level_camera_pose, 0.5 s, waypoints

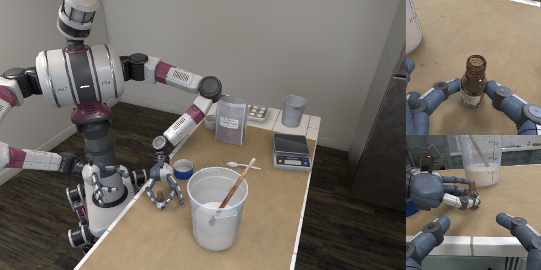R -314 787 851, 94 14 -30, -31 0 -95, 58, tips 0 -39 145, 23 103 129, 0 36 147, -23 103 129. L -155 838 808, 4 42 -90, -100 0 -4, 25, tips 0 23 144, 23 -78 145, 0 -20 146, -23 -78 145. Camera 874, 0 56 83, 100 -1 0
R421697463594514470469500405058t500500500i500500500m500500500r500500500 L461710452504542410400500496025t500500500i500500500m500500500r500500500

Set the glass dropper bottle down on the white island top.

R421697463594514470469500405053t500503500m500498500 L461710452504543410400500496037t500509500i500495497m500491500r500495497
